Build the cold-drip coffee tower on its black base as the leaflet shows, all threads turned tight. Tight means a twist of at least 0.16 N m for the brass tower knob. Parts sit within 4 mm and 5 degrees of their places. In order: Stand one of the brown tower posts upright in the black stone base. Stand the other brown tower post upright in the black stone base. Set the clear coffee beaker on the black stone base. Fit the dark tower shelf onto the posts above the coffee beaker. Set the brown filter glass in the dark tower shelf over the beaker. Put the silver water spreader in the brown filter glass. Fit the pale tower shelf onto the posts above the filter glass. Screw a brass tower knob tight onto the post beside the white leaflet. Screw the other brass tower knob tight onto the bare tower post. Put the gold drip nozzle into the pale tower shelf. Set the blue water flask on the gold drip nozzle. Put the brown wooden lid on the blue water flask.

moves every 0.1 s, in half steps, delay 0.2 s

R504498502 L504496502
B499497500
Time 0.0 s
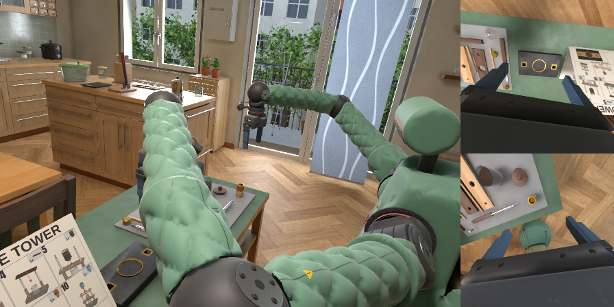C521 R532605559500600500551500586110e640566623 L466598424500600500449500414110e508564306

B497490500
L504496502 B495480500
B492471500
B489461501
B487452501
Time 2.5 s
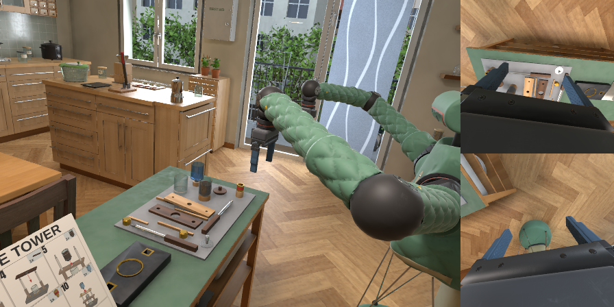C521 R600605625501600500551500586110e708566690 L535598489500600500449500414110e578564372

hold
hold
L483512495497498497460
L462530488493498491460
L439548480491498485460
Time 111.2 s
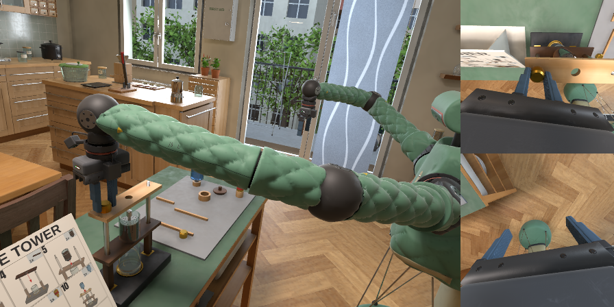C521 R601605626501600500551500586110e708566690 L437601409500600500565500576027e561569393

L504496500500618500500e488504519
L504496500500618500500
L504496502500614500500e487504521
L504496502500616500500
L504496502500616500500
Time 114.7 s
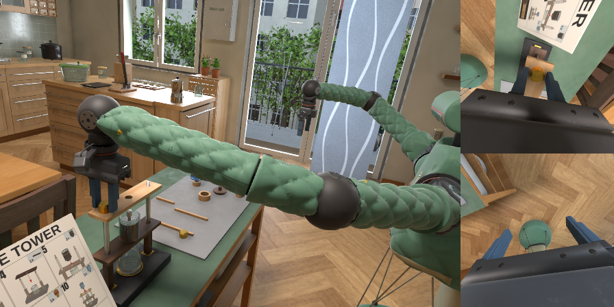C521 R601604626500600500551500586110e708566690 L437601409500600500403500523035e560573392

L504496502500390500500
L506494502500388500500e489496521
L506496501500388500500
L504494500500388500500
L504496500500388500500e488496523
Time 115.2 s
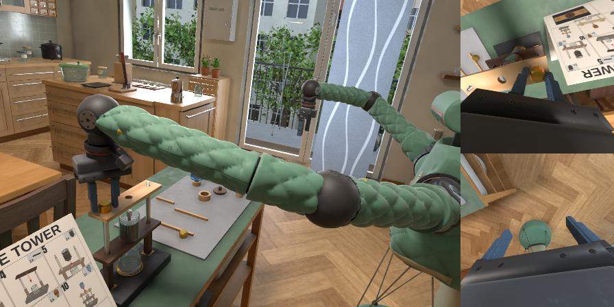C521 R601605626501600500551500586110e708566690 L437601409500600500428500430035e560572392

L504496502499388502500
L504494502499390502500
L504496502500390500500e488500523
L504496500500388500500
L504494502500388500500
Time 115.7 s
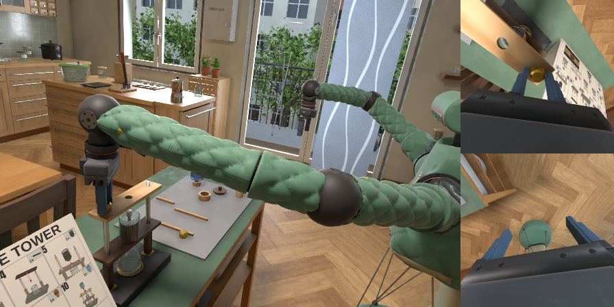C521 R601605626500600500551500586110e708566690 L437601409500600500520500402035e560571392

L504496500500390500500e491500522
L504496502499388502500
L504494502499390502500
L504496500501388503500e488500517
L504496500500390500500
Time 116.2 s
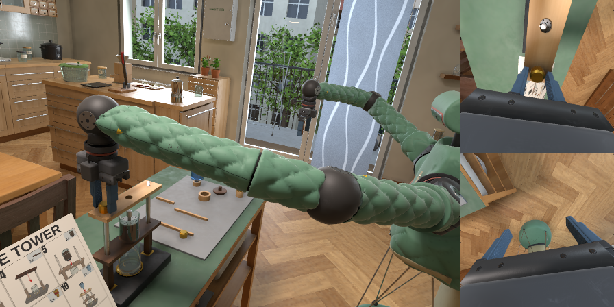C521 R601605626501600500551500586110e708566690 L437601409500600500593499464035e560570392

L504494500500390500500
L503494503500388500500e488498523
L504496500499388502500
L504494502499396502500
L504496500500434500500
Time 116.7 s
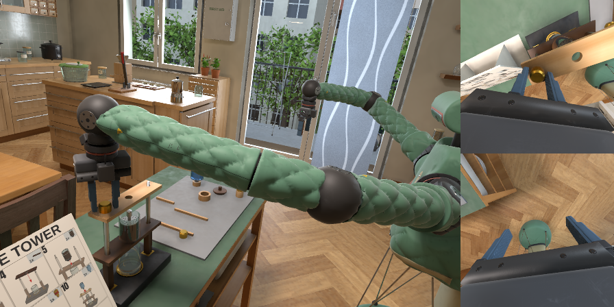C521 R601605626501600500551500586110e708566690 L437601409501600500580500560035e560569393

L504496502500474500500e488498523
hold
L504494500500500500481
hold
hold
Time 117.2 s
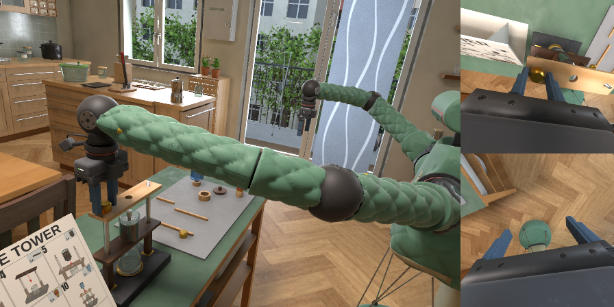C521 R601605626501600500551500586110e708566690 L437601410500600500542500591035e561569392

hold
hold
hold
L504496502499546502500
L504496502500592500500
L504496500500612500500e488506519
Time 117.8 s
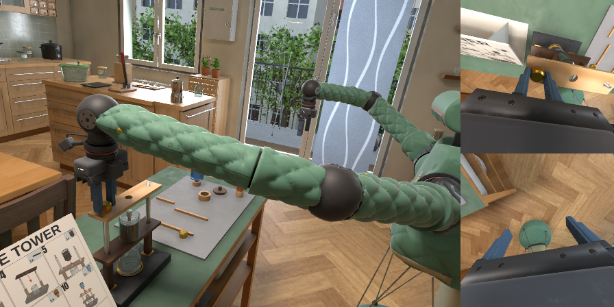C521 R601605626500600500551500586110e708566690 L437601409500600500545500590027e561569393

L504496502500612500500
L504496500500612500500e490504519
L504496502500614500500
L504496502500612500500
L504496502500614500500e487504521
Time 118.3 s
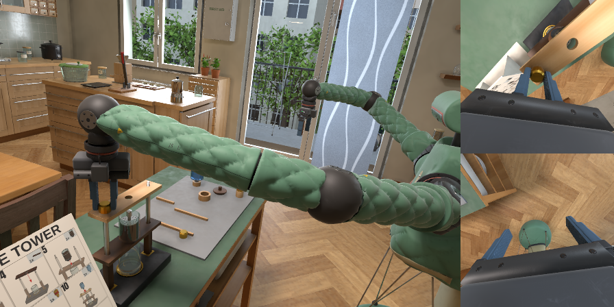C521 R601605626500600500551500586110e708566690 L437601409500600500599500510027e560570392

L504496500500614500500
L504496500500614500500
L504496500500616500500e485504520
L504496502498614499500
L506496502498614499500
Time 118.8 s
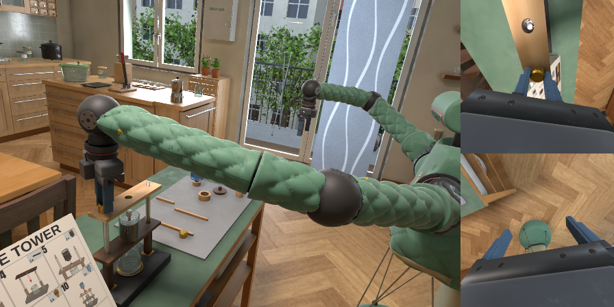C521 R601605626500600500551500586110e708566690 L437601409500600500561500421027e560571392

L504496502498612499500e485504524
L504496500500614500500
L504496500500614500500
L504496500500616500500e487502521
L504496502498614499500
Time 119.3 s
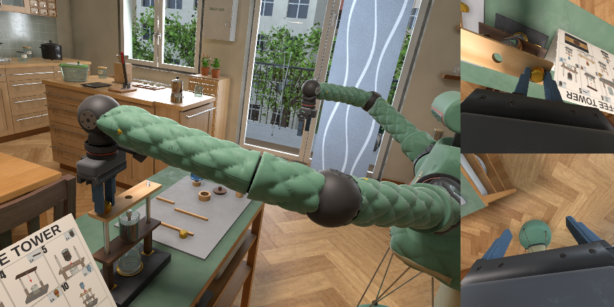C521 R601605626501600500551500586110e708566690 L437601409500600500464500407027e560571392

L504496502498614499500
L504496502500612500500e487504521
L504496502500614500500
L504496500500616500500
L504496500500614500500e487504521
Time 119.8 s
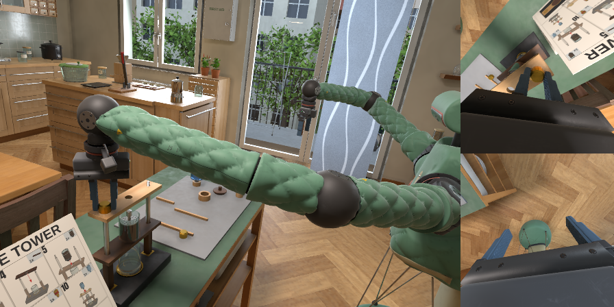C521 R601605626501600500551500586110e708566690 L437601409500600500402500482027e560572392

L504496502500612500500
L504496502500614500500
L504496502500614500500e487504521
L504496500500616500500
L504496502500608500500
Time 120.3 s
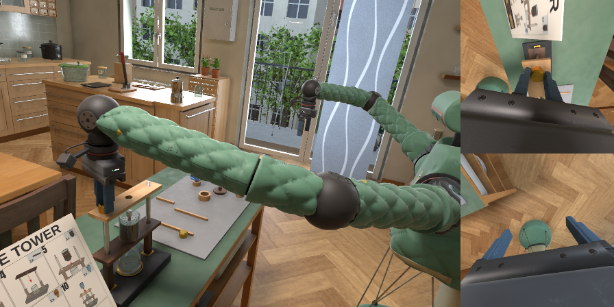C521 R601605626501600500551500586110e708566690 L437601409500600500434500575027e560573392

L504496502500570500500e489502521
hold
hold
hold
L504496500500502500515
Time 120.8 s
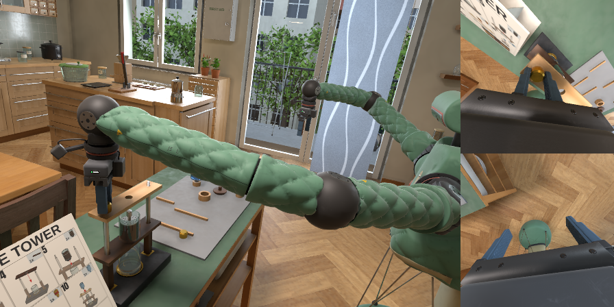C521 R601605626500600500551500586110e708566690 L437601409500600500489500599027e560573392

hold
hold
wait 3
L510472507500492500500
L518450514500480500500
L532444531499462502500
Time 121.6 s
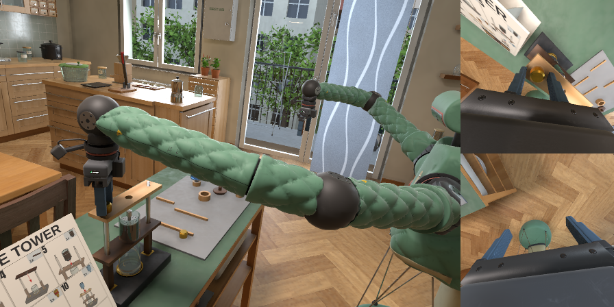C521 R601605626500600500551500586110e708566690 L437601409500600500490500599042e560573392

L546460541499444502500e509488489
L552474546500436500500
L550486545501434498500
L551492548501432498500
L552496546500434500500
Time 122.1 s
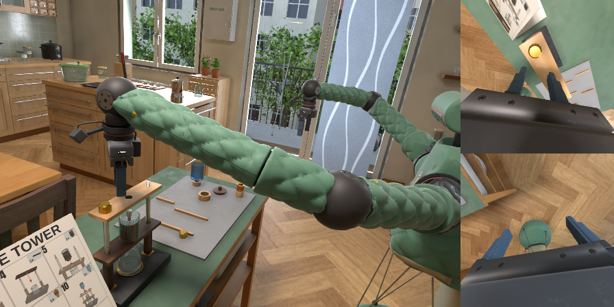C521 R601604626500600500551500586110e708566690 L445592417499600500454500589042e564570387

L553496549500434500500e508502486
L551496548503434499500e507500490
L551494548503434499500e505500493
L550498547500434500500e502504496
L550500547500434500500e502504496
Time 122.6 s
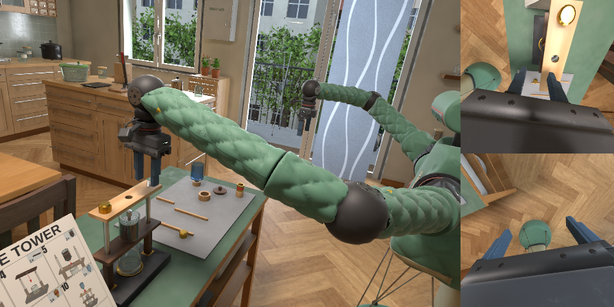C521 R601604626500600500551500586110e708566690 L457591429500600500412500547042e569572379

L546502546501434498500e500500500
L541506541501434498500
L537514542500434500500
L532522542502434501500
L527526540502434501500e493504506
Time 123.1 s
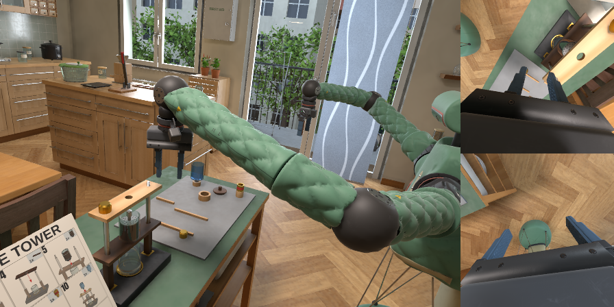C521 R601604626500600500551500586110e708566690 L469592441500600499401500490042e571573375

L524530536501432498500e492502509
L520534535501434498500e491500511
L514544534500434500500
L508546532500434500500
L506554531502432501500
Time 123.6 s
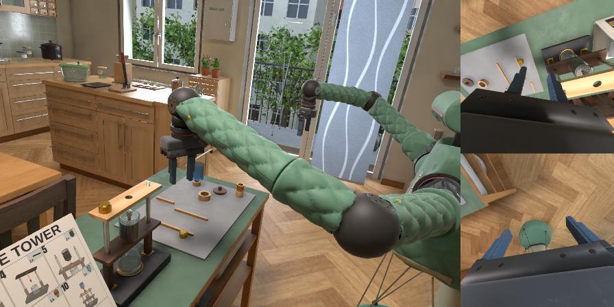C521 R601605626501600500551500586110e708566690 L475601451500600499424500435042e572575374

L503556529502434501500e485506515
L503556529500434500500e486500518
L504554532500434500500
L503556529500434500500
L501556529502434501500
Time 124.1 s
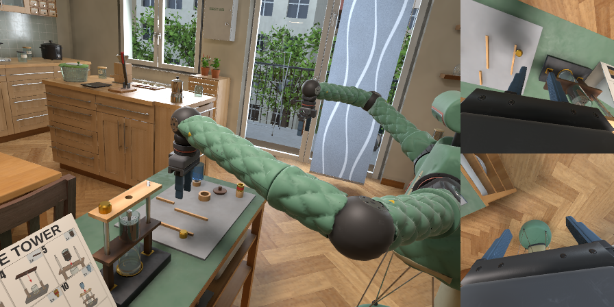C521 R601604626501600500551500586110e708566690 L476615459500600500474500404042e570577375

L503556529501432503500e482504521
L503554528499434502500e481500524
L505554530500434500500e480500526
L502556531500434500500
L503556529500434500500
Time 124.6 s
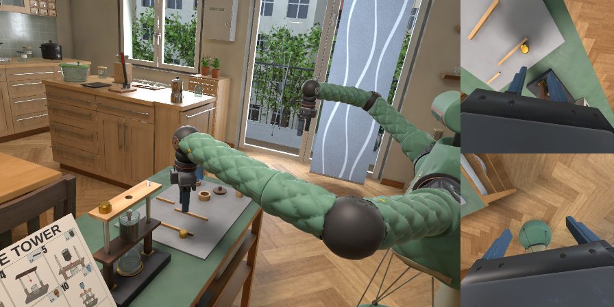C521 R601604626501600500551500586110e708566690 L476631466500600499533500406042e567579378

L503556529502434501500
L502552527502438501500e479504528
L502548525499442502500e478500532
L504536521499454502500e483502525
L505524515500470500500e484506522
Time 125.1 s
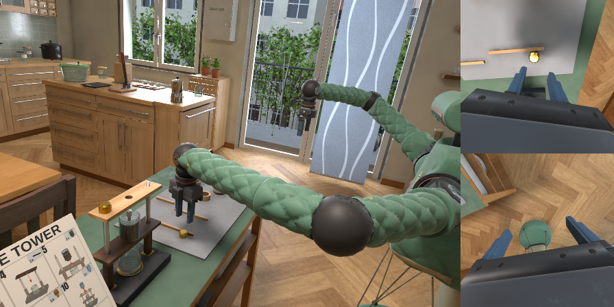C521 R601605626501600500551500586110e708566690 L476646474500600500580500440042e564581382

L502508505502486501500e488500517
Le489500515
hold
L502494501500500500500
L502498501
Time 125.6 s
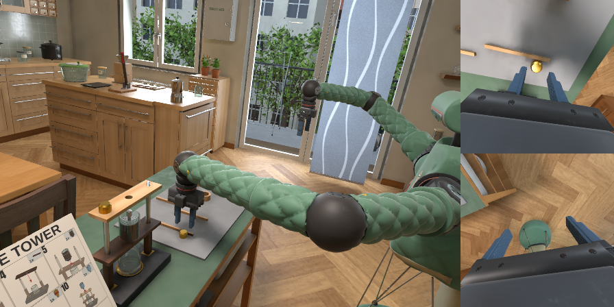C521 R601604626501600500551500586110e708566690 L476652477500600500592500461042e562581385

L502510501
L504524500
L503532499
L502536501
L502528501
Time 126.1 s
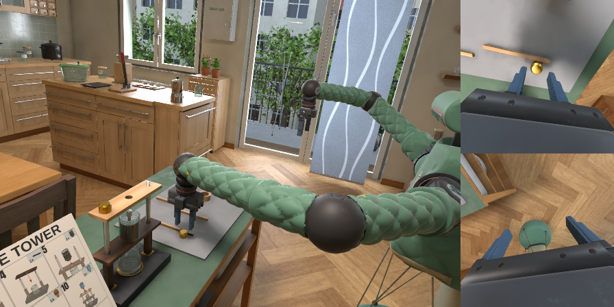C521 R601605626501600500551500586110e708566690 L476655477500600500592500461042e562582385

L504520502
L503508499
L502500501
hold
L502496501500500500472
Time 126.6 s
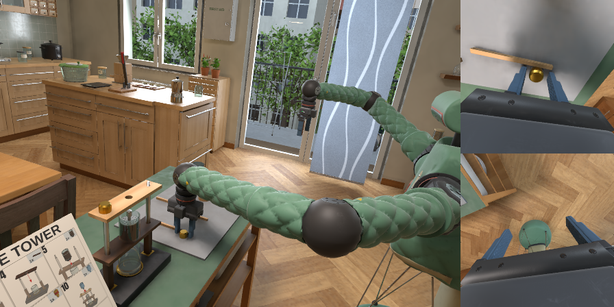C521 R601605626501600500551500586110e708566690 L476663477500600500592500461042e561585385

hold
hold
hold
hold
hold
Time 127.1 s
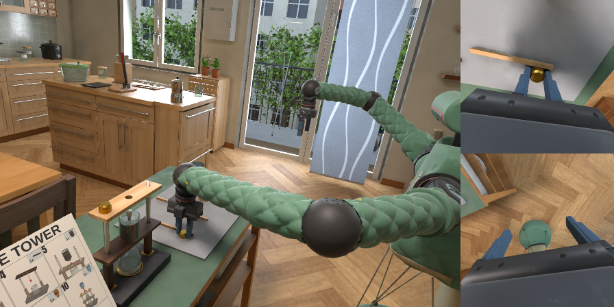C521 R601605626501600500551500586110e708566690 L476663477500600500592500461027e561585385

L502470501500498500500e495488513
L502442501500494500500e498480510
L502408501499486502500e501472509
L502390501500476500500e499468513
L502382501500472500500e498466514
L502382501498472499500e497466518
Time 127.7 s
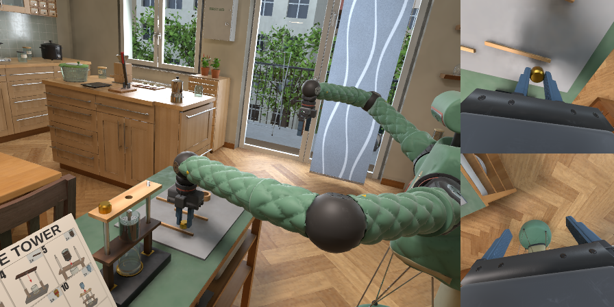C521 R601605626501600500551500586110e708566690 L475650477500600500595500467027e562581385

L499380497498470499500e498462521
L495382491500466500500e498462521
L486388477500462500500e498464519
L475396461500456500500e496468520
L463406445500450500500e496472520
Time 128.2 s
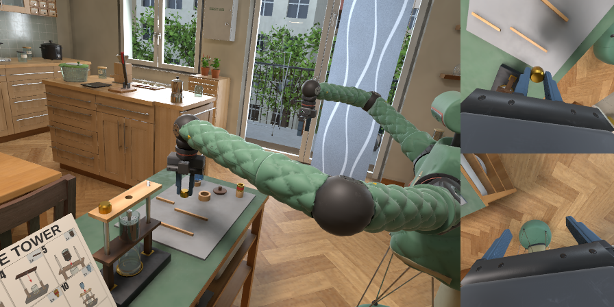C521 R601605626501600500551500586110e708566690 L474620475500600500600500495027e564572385

L454422435497448501500e495476522
L446432427497446501500e494476525
L445438425499446502500
L449448426499448502500
L455464433499452502500
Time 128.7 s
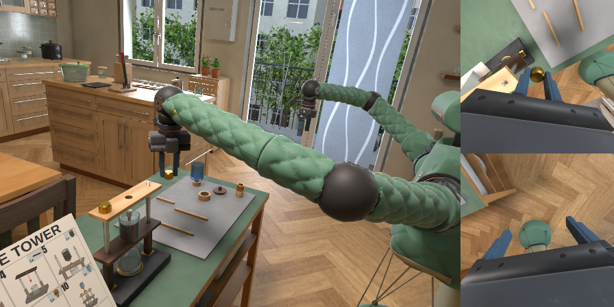C521 R601605626501600500551500586110e708566690 L462599459500600500591500541027e565565387

L468488454497466501500
L481510472497480501500
L493512491
L501502498500498500500
hold
